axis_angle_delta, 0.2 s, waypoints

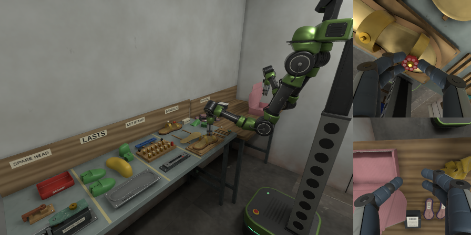R 427 -477 1072, 0 0 -100, -7 100 0, 32, tips 0 -25 145, 12 24 147, -12 24 147. L 528 292 898, -2 1 -100, 51 -86 -2, 18, tips 0 17 144, 12 -19 145, -12 -18 145. Base. Camera -136 1294 1504, 66 -65 -37, -71 -71 -2

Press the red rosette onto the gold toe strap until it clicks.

right position: 0.2 0.1 0.0; rotation: -0.24 0.07 -0.97 0.5; thumb: 0.0 0.0 0.0; index: 0.0 0.0 0.0; middle: 0.0 0.1 0.0
left position: -0.2 -0.1 -1.3; rotation: -0.44 0.88 -0.19 0.5; gripper: 0.3; thumb: 0.0 -3.3 -2.0; index: 0.0 2.9 -1.3; middle: 0.0 2.8 -1.2
base: 0.0 0.0 0.0
